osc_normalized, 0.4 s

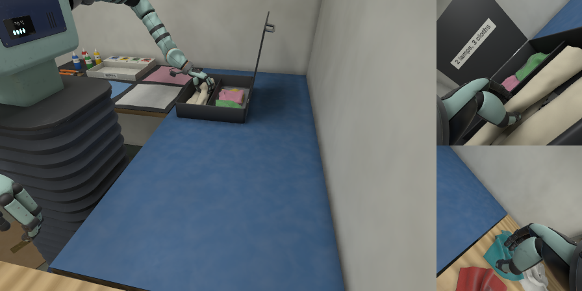R 348 -388 243, 0 0 -100, 100 9 0, 29, tips 12 19 105, 18 60 105, 3 60 105. L 325 518 48, 25 -2 -97, -96 -10 -24, 22, tips 13 -23 104, 18 -57 106, 4 -58 105. Base. Camera 662 -528 527, -21 79 -58, 97 25 0

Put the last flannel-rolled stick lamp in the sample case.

[0.000, 0.000, 0.000, 0.000, 0.000, 0.000, 0.28, 0.000, 0.000, 0.000, 0.000, 0.000, 0.000, 0.000, 0.000, 0.000, 0.018, 0.003, -0.060, 0.034, -0.030, 0.000, 0.82, 0.000, 0.000, 0.000, 0.000, 0.000, 0.000, 0.000, 0.000, 0.000, 0.000, 0.000, 0.000]
